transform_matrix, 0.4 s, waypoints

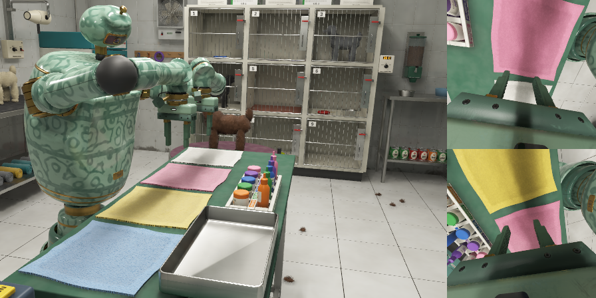R 402 -38 154, 0 0 -100, -100 0 0, 49. L 401 156 155, 0 -1 -100, -100 -1 0, 49. Base. Camera 919 -1112 430, -31 92 -24, 94 33 3
right matrix: -0.003 -1.000 0.003 0.402 -1.000 0.003 -0.001 -0.038 0.001 -0.003 -1.000 0.154; gripper: 0.049
left matrix: 0.008 -1.000 0.001 0.401 -1.000 -0.008 -0.009 0.156 0.009 -0.001 -1.000 0.155; gripper: 0.049
base: 0.000 0.000 0.000

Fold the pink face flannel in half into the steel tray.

right matrix: -0.003 -1.000 0.004 0.402 -1.000 0.003 0.000 -0.039 0.000 -0.004 -1.000 0.153
left matrix: 0.008 -1.000 0.000 0.401 -1.000 -0.008 -0.007 0.155 0.007 0.000 -1.000 0.155
base: -0.008 0.006 0.104
